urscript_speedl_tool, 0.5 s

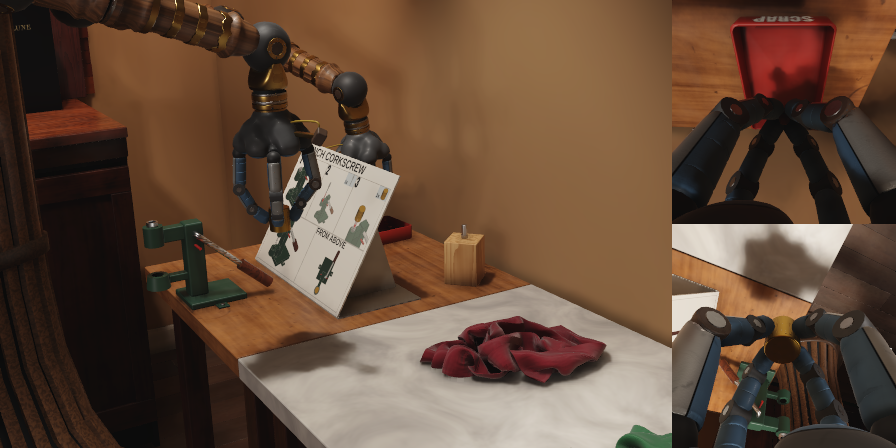R -121 439 1524, 0 100 0, -100 0 -7, 30, tips 0 -27 179, 25 0 178, 0 22 178, -24 -1 179. L 58 602 2154, 14 99 8, -96 12 27, 8, tips 0 15 180, 15 0 180, 1 -13 179, -13 0 179. Base. Camera 699, -1 29 96, 100 5 0

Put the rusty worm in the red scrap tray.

speedl(in_tool([0.000, -0.001, 0.001, 0.00, 0.00, 0.00]), a=5) # right
rq_move(235) # right
set_thumb([0.000, 0.000, 0.000]) # right
set_index([0.000, 0.000, 0.000]) # right
set_middle([0.000, 0.000, 0.000]) # right
set_ring([0.000, 0.000, 0.000]) # right
speedl(in_tool([0.053, 0.051, 0.087, -0.20, 0.20, 0.00]), a=5) # left
rq_move(246) # left
set_thumb([-0.002, 0.012, 0.006]) # left
set_index([0.013, 0.000, 0.006]) # left
set_middle([0.003, -0.015, 0.007]) # left
set_ring([-0.010, 0.001, 0.004]) # left
set_base([0.000, 0.000, 0.000])
